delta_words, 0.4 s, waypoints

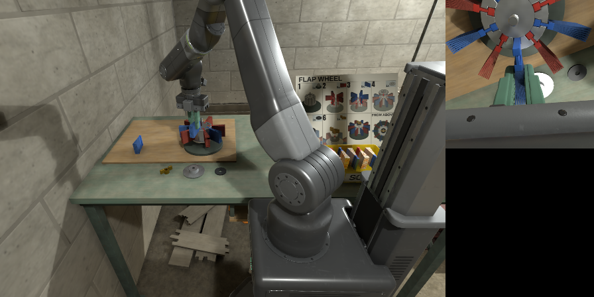R -121 421 827, 0 100 0, 94 0 -34, 11. Base. Camera 558, -2 54 84, 100 3 0

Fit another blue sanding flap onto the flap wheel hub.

R down 22 away 1 tipaway 0 close 11 B500500500
